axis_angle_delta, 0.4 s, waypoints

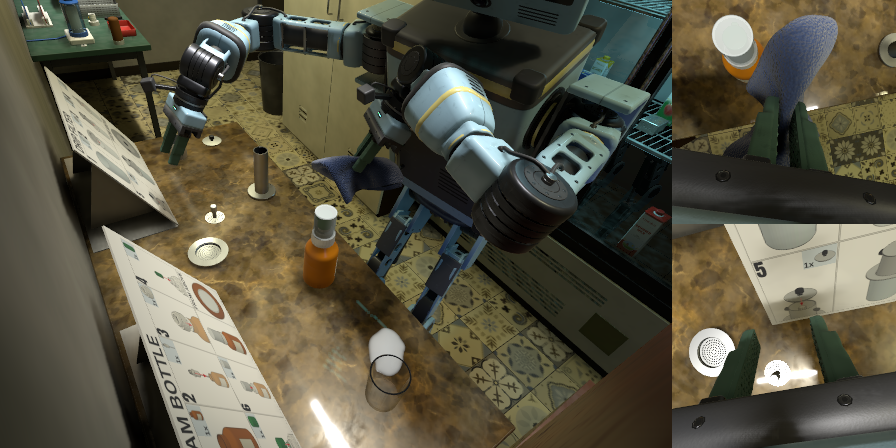R 551 -405 1008, 47 -7 -88, -15 -99 0, 45. L 318 -45 1092, 37 -24 -90, -54 -84 0, 11. Base. Camera 840 368 1524, -56 -48 -67, -72 69 11

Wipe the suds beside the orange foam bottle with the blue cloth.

right position: 0.0 0.0 -0.1; rotation: -0.37 0.93 -0.08 0.1
left position: -1.6 7.9 4.8; rotation: 0.26 0.37 0.89 2.0; gripper: 0.6
base: 0.0 0.0 0.0
